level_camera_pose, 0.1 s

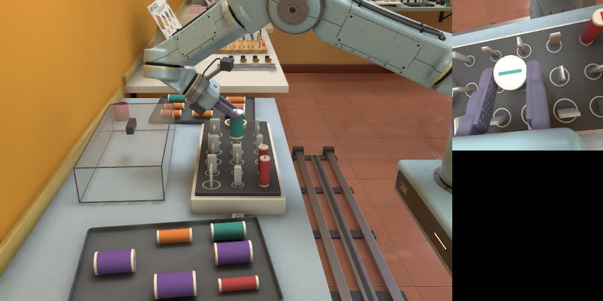R 16 361 951, 80 59 -2, -1 -2 -100, 30. Base. Camera 514, 0 43 90, 100 0 0
R504590488580559498499498400030 B500500500

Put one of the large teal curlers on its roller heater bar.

R504596488580560498499498400021
